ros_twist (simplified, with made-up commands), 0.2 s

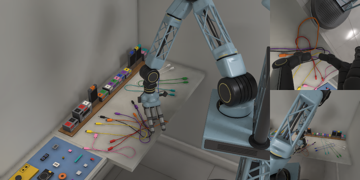R 480 -67 894, -5 13 -99, -56 82 14, 21, tips 0 -23 157, 30 124 157, 0 21 160, -30 125 157. Base. Camera 116 1435 2290, 22 -76 -61, -96 -27 -2

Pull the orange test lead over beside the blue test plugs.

twist: {linear: {x: -0.018, y: 0.005, z: -0.086}, angular: {x: 0.06, y: 0.01, z: 0.34}}
gripper: {position: 0.020}
thumb: {thumb_x: 0.000, thumb_y: 0.000, thumb_z: 0.000}
index: {index_x: 0.000, index_y: 0.000, index_z: 0.000}
middle: {middle_x: 0.000, middle_y: 0.000, middle_z: 0.000}
ring: {ring_x: 0.000, ring_y: 0.000, ring_z: 0.000}
cmd_vel: {linear: {x: 0.000, y: 0.000}, angular: {z: 0.00}}
